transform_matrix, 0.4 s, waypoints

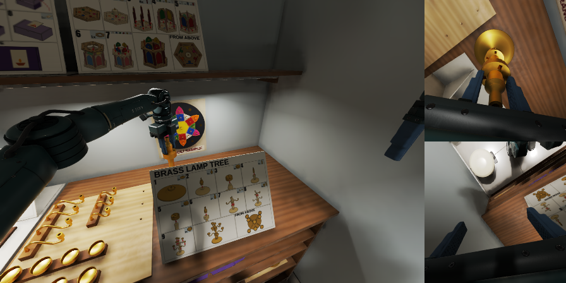R 349 -400 416, -1 0 -100, 0 100 0, 110. L 629 195 248, 1 -1 -100, 89 -45 1, 41. Base. Head 1 29. Camera 120 2 565, 87 1 -49, 2 -100 0
right matrix: -1.000 0.000 -0.014 0.349 0.000 1.000 -0.002 -0.400 0.014 -0.002 -1.000 0.416; gripper: 0.110
left matrix: 0.446 0.895 0.013 0.629 0.895 -0.446 -0.006 0.195 0.001 0.014 -1.000 0.248; gripper: 0.041
base: 0.000 0.000 0.000
head: 0.017 0.509

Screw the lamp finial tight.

right matrix: -1.000 0.000 -0.014 0.349 0.000 1.000 -0.002 -0.400 0.014 -0.002 -1.000 0.417
left matrix: -0.477 0.879 0.008 0.629 0.879 0.477 -0.003 0.195 -0.007 0.006 -1.000 0.248
